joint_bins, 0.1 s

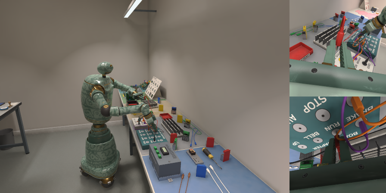R joints 70 61 -56 81 89 -78 38, 631 -453 77, 48 0 -88, -1 100 0, 10. L joints 73 23 -76 122 21 -63 -103, 518 -86 221, 70 -69 -18, -71 -70 -5, 11. Torso joints 253. Base. Camera 597 -1725 730, -4 96 -28, 100 4 -1

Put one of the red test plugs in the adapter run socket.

127 128 128 127 127 129 127 0 128 128 128 127 128 128 128 1 128 128 128 128
